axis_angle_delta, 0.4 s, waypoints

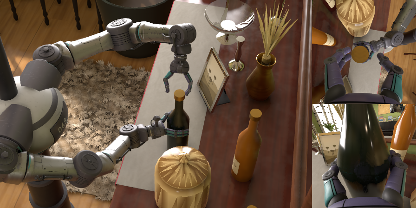R 426 202 153, 84 54 0, 54 -84 0, 82, tips 0 -47 96, 8 47 97, -8 47 97. L 413 199 306, 4 -50 -87, -100 -7 0, 46, tips 0 29 96, 8 -28 97, -8 -28 97. Camera 578 -795 1441, -15 63 -77, 98 22 0

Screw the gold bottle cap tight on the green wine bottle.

right position: -3.7 -2.4 0.1; gripper: 8.3; thumb: 0.0 -0.4 0.0; index: 0.0 0.3 0.0; middle: 0.0 0.2 0.0
left position: -3.2 -0.1 3.0; rotation: 0.43 0.90 -0.09 0.1; gripper: 6.7; thumb: 0.0 1.0 0.0; index: 0.0 -1.1 0.0; middle: 0.0 -1.1 0.0
